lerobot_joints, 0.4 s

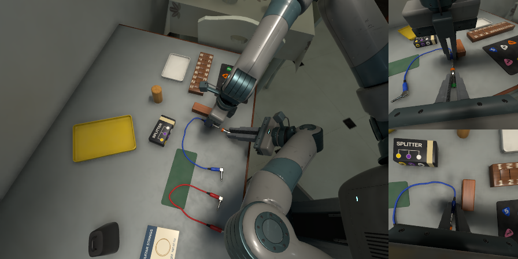R joints -55 131 38 125 84 -59 91, 526 -324 755, 16 -6 -99, -36 -93 0, 12. L joints 90 -23 -106 110 -140 96 -64, 435 -287 760, 70 -27 -67, -36 -93 0, 15. Torso joints 521. Camera 606 20 1388, -3 -43 -90, -99 -11 9
{"right_j1.pos": -54.9, "right_j2.pos": 130.7, "right_j3.pos": 38.2, "right_j4.pos": 125.2, "right_j5.pos": 84.4, "right_j6.pos": -58.5, "right_j7.pos": 91.0, "right_grip.pos": 9, "left_j1.pos": 89.5, "left_j2.pos": -23.1, "left_j3.pos": -106.3, "left_j4.pos": 109.6, "left_j5.pos": -140.1, "left_j6.pos": 95.8, "left_j7.pos": -63.9, "left_grip.pos": 11, "t1.pos": 521.1}

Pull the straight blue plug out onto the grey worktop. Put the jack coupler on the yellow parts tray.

{"right_j1.pos": -55.0, "right_j2.pos": 129.7, "right_j3.pos": 38.2, "right_j4.pos": 124.9, "right_j5.pos": 84.0, "right_j6.pos": -56.6, "right_j7.pos": 79.2, "right_grip.pos": 0, "left_j1.pos": 89.5, "left_j2.pos": -23.2, "left_j3.pos": -106.4, "left_j4.pos": 109.6, "left_j5.pos": -140.1, "left_j6.pos": 95.9, "left_j7.pos": -63.9, "left_grip.pos": 0, "t1.pos": 520.8}
